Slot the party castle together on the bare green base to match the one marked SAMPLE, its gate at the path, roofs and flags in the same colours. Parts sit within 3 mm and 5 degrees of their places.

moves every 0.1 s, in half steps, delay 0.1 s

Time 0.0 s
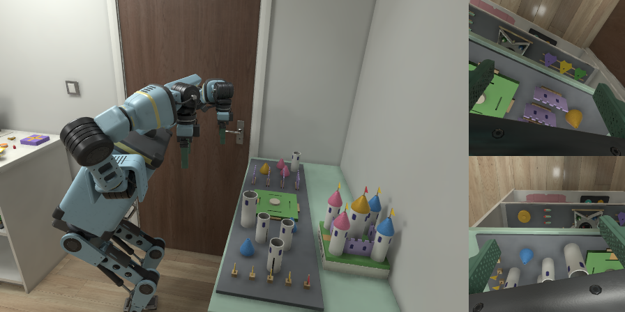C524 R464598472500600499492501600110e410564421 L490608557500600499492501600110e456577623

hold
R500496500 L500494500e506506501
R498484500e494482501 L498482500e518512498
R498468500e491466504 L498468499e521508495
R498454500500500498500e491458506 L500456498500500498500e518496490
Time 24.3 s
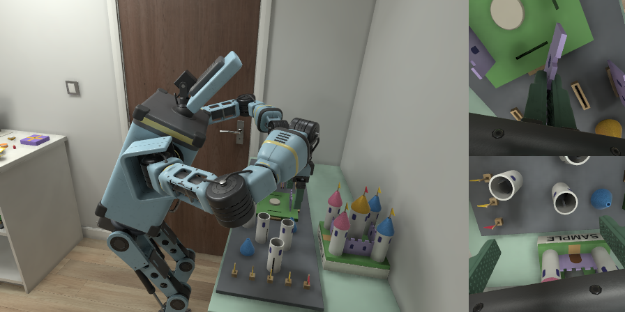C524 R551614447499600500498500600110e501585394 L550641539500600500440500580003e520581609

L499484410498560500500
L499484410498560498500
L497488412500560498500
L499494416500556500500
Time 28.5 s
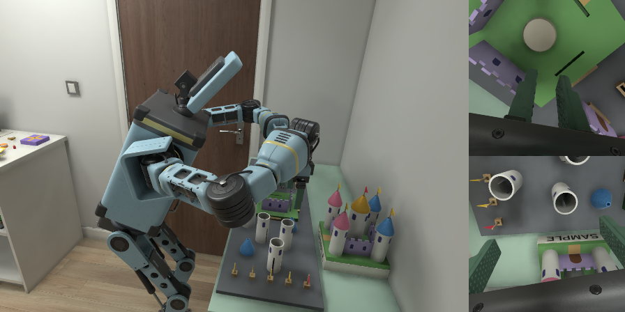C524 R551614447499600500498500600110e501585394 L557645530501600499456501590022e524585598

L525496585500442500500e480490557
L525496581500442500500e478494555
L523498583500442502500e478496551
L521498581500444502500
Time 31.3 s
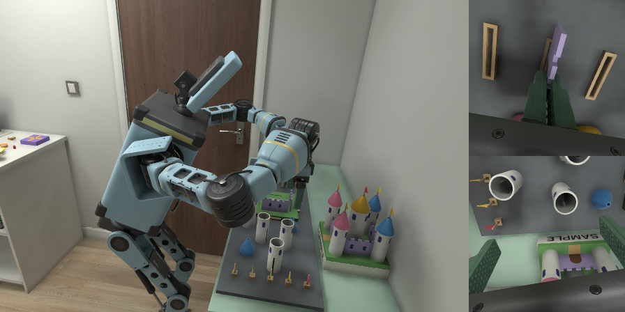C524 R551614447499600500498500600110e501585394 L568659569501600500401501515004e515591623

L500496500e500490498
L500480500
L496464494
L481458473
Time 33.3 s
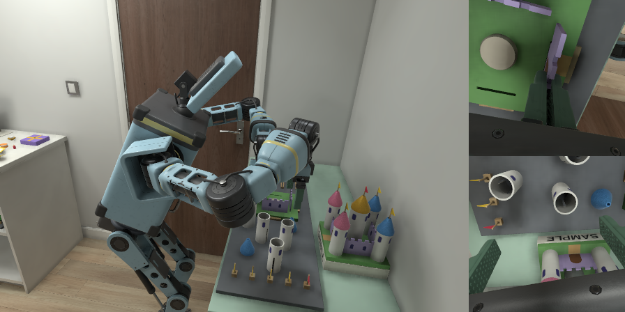C524 R551614447499600500498500600110e501585394 L536652523500600500401500515003e523582598

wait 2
L500502502
L500506504500500502500
L500510506
L500510504
L500510500
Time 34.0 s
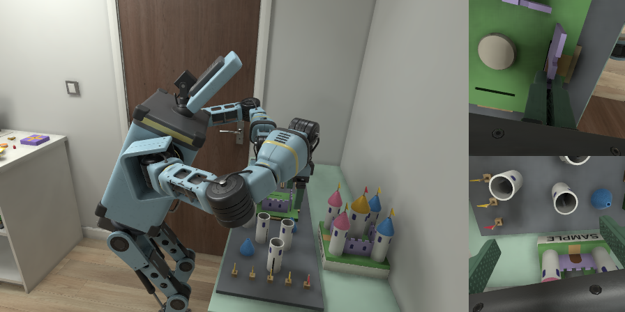C524 R551614447499600500498500600110e501585394 L536654524500600500401500515003e523583599

L500510498
L500510500
L500510500
L500510500
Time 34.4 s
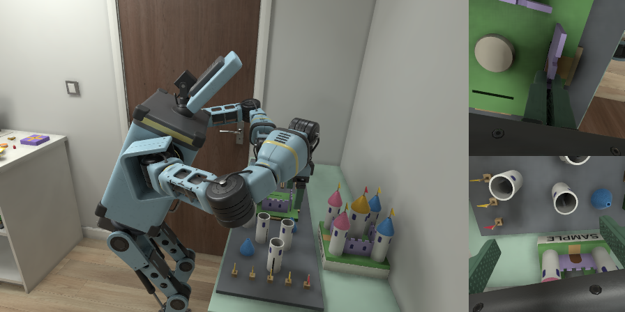C524 R551614447499600500498500600110e501585394 L536656523500600500401500515003e524584598

L500510500500502500500
L500510500
hold
hold
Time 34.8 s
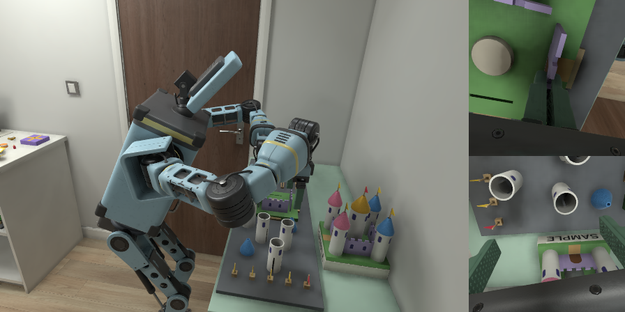C524 R551614447499600500498500600110e501585394 L536657523500600500401500516003e524585598

L500504500500500500516
hold
hold
hold
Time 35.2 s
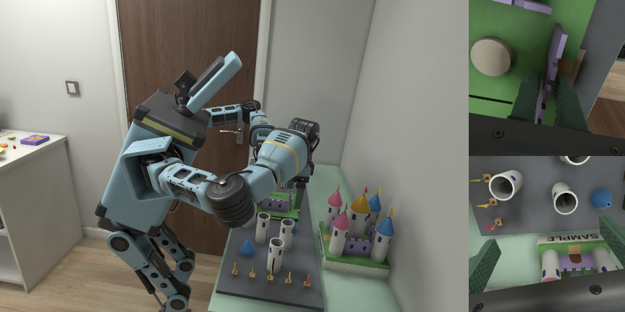C524 R551614447499600500498500600110e501585394 L536658523500600500401500516019e524586598

L500492500
L500474500
L500456508
L497446530
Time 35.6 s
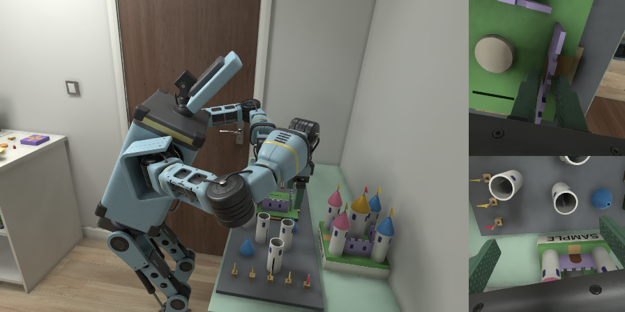C524 R551614447499600500498500600110e501585394 L536653524500600500401500516019e523583599

L496448558e476466559
L495466588
L492486608500498500503
L492494614
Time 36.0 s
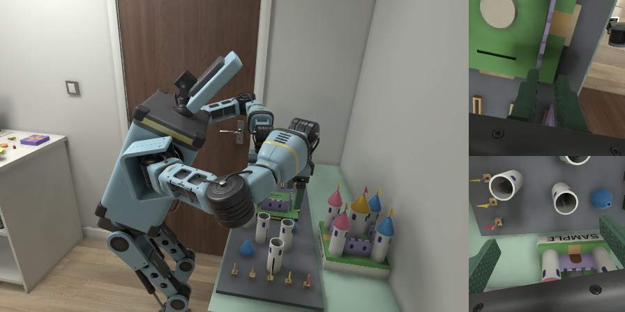C524 R551614447499600500498500600110e501585394 L535645542500600499401500516022e516579617

L492494608
L493494600e443504582
L493496588e446504568
L496496572e450504552
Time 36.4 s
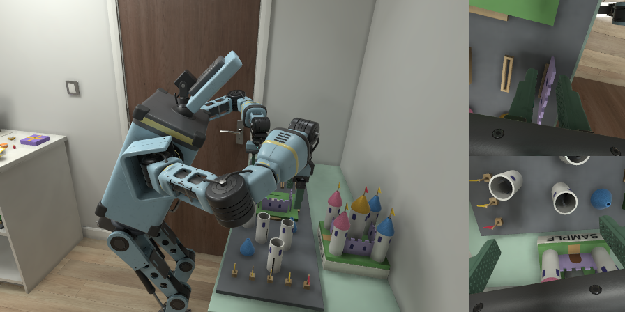C524 R551614447500600500498500600110e501585394 L533644562501600499401501515022e506580632

L496500558
L499498540
L499496524
L500498512
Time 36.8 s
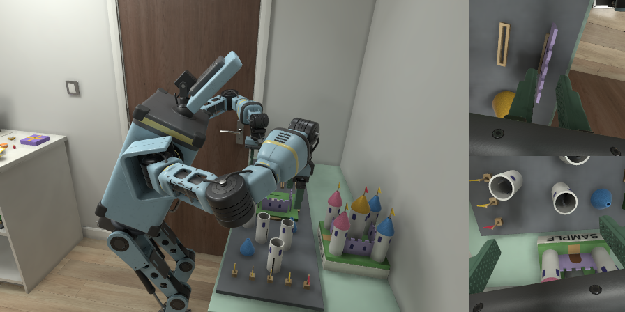C524 R551614447499600500498500600110e501585394 L532643574500600499401500515022e497582642

hold
hold
L500516500
L502530500502500502500
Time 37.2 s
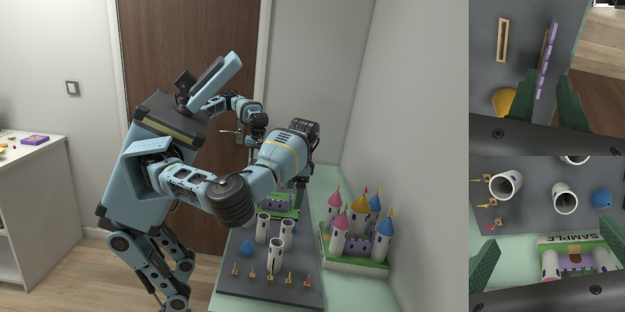C524 R551614447499600500498500600110e501585394 L532644575500600500401500515022e496582643

L502544500
L502550500
L500548500
L500540500
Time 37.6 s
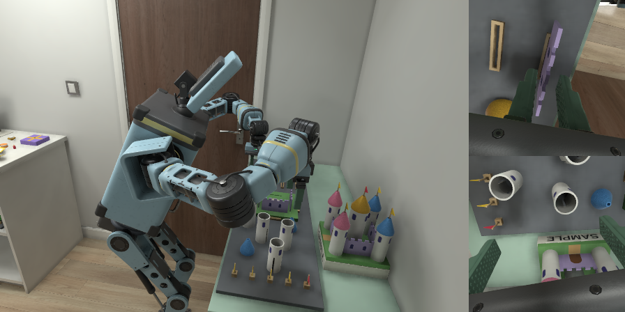C524 R551614447499600500498500600110e501585394 L533653575499600500401499515022e498586642

L500530500e504508498
L500520500500500500478e502498498
L500508500e500500500
hold
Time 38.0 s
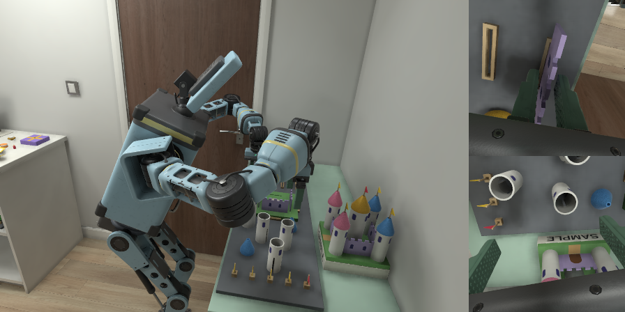C524 R551614447500600500498500600110e501585394 L533659575499600500401499515011e499588642

hold
L500498500
L500480500
L502460496500504500500
